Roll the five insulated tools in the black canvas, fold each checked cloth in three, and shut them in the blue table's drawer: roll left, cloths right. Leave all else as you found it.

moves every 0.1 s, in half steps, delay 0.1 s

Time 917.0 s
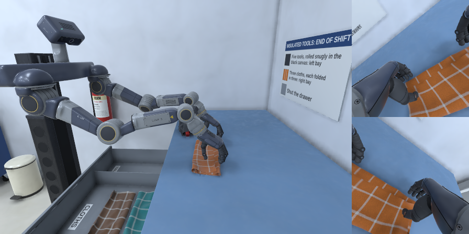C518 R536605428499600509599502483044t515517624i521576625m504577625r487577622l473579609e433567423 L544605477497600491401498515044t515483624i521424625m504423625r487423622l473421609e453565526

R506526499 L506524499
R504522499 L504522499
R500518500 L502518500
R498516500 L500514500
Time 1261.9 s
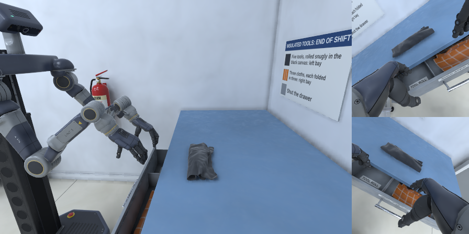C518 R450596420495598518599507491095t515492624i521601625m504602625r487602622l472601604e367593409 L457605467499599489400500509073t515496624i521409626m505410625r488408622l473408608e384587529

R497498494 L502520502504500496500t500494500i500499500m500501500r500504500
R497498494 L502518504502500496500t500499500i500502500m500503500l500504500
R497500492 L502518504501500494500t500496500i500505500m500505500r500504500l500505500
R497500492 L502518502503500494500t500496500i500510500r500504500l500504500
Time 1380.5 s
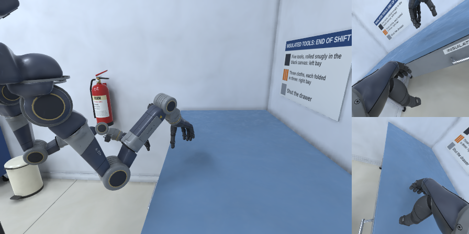C518 R500592446496600503559500581084t515497624i521596626m504596626r487597622l472597606e443593387 L446621479537593501409536478076t515499625i521408626m503408625r487407622l472406607e334599444

R499496498r500502500 L487474509501488512500t500505500i500495500m500495500r500495500l500496498
Rm500502500 L489478508500492510500t500503500
L490484507499494508500i500498500
L494488502m500499500
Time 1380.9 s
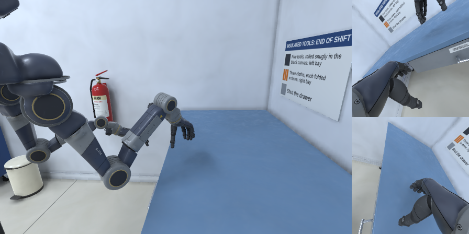C518 R500592445496600503559500581090t515494624i521599626m504599626r487599622l473598605e443592388 L443616481528596504409528470089t515505625i521401626m504402626r487401622l473403606e335599446

L497494500500498503500
R497498500 L497496500
hold
hold
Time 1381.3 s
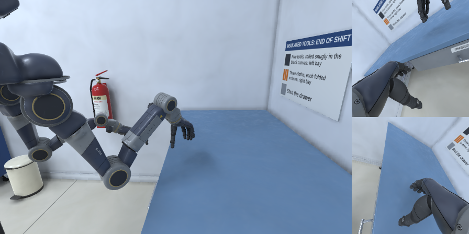C518 R500592446496600503559500581090t515494624i521599626m504599626r487599622l473599605e443592388 L442614482526597504409525468090t515505625i521401626m504401626r487401622l473403606e336598447

hold
B497506497
B491517492
L494498499 B485528487
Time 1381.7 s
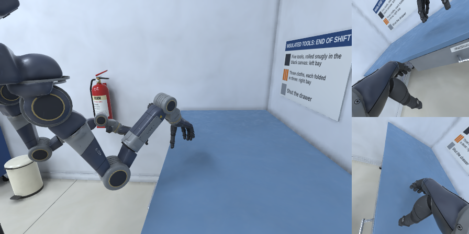C518 R500592445496600503560500580090t515494624i521599626m504599626r487599622l473599605e442592388 L442615482525597503408525468090t515505625i521401626m504401626r487401622l473403606e336598448

B480538484
B475546481
B473552478
B472554476
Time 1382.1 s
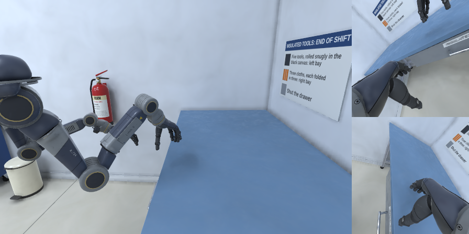C518 R482592441496600503564500577090t515494624i521599626m504599626r487599622l473599605e425592386 L426614481526597502407525473090t515505625i521401626m504401626r487401622l473403606e321598451

B472554476
B474551477
B477545480
B480536484
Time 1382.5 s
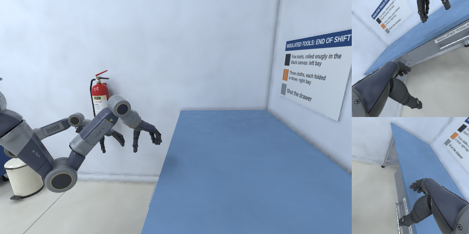C518 R460592436497600504569499572090t515494624i521599626m504599626r487599622l473599605e399592386 L407614480526597500405526480090t515505625i521401626m504401626r487401622l473403606e300598459

B485527488
B492516493
hold
hold
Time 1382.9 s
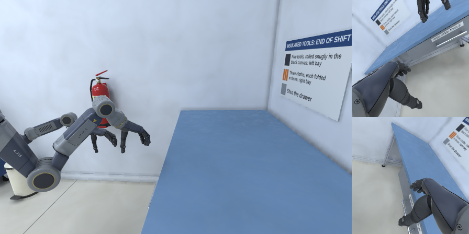C518 R450591435497600504571499570090t515494624i521599626m504599626r487599622l473599605e385592387 L399614481526596499405526483090t515505625i521401626m504401626r487401622l473403606e290598463

hold
hold
hold
hold
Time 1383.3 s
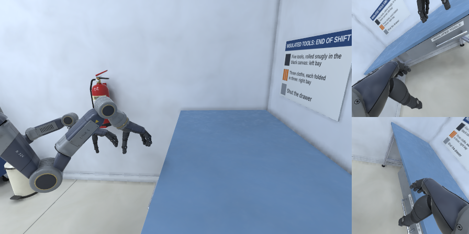C518 R451592435497600504571500570090t515494624i521599626m504599626r487599622l473599605e385592387 L400614480526597499405525483090t515505625i521401626m504401626r487401622l473403606e290598463

hold
hold
hold
hold
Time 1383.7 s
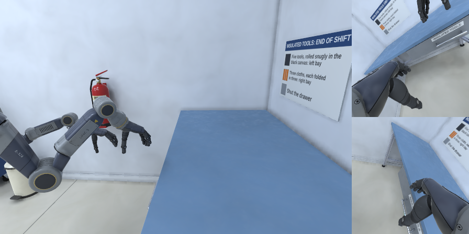C518 R451592435497600504571500570090t515494624i521599626m504599626r487599622l473599605e385592387 L400615480526597499405525483090t515505625i521401626m504401626r487401622l473403606e289598463

hold
hold
hold
hold
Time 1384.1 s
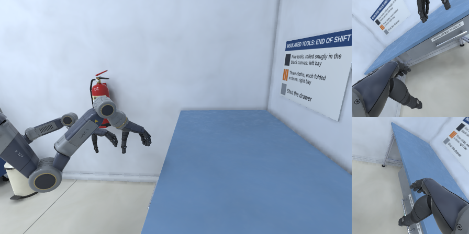C518 R451592435497600504571500570090t515494624i521599626m504599626r487599622l473599605e385592387 L399614480526597499405525483090t515505625i521401626m504401626r487401622l473403606e289598463

hold
hold
hold
hold
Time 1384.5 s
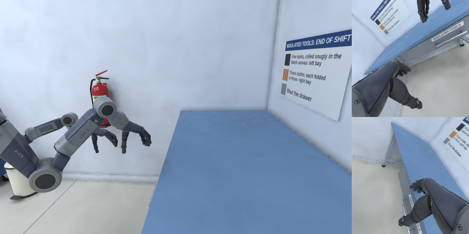C518 R451592435497600504571500570090t515494624i521599626m504599626r487599622l473599605e385592387 L400614480526597499405525483090t515505625i521401626m504401626r487401622l473403606e289598463

done
